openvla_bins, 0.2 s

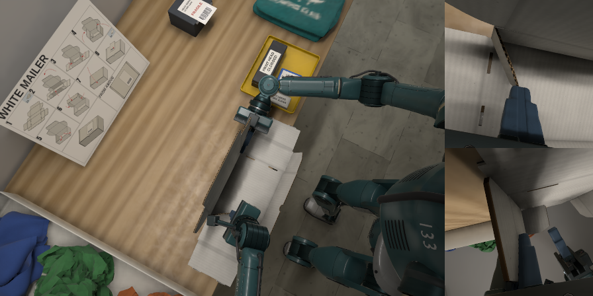R 57 2 998, -40 91 11, 90 41 -13, 2. L 33 194 927, -17 -4 98, 48 -88 4, 0. Base. Camera 1824, -1 -25 -97

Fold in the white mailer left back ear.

128 128 128 128 128 128 1 150 151 103 119 145 123 2 128 128 128
